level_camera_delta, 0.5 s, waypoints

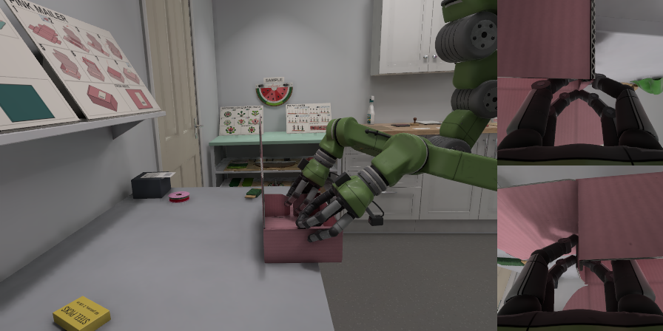R 118 316 866, -55 83 4, -8 0 -100, 3, tips 19 -8 147, 18 11 145, -18 6 145, -18 -13 147. L 114 277 615, -80 60 2, -2 0 -100, 3, tips 17 13 146, 18 -6 145, -18 -6 146, -18 3 146. Base. Camera 1215, -1 22 98, 100 4 0

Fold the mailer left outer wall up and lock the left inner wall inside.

R504448509490494451559t500469500i500532501m500534502r500471500 L500512499500500498497t501478489i500530482m500528482r500471481 B500500500
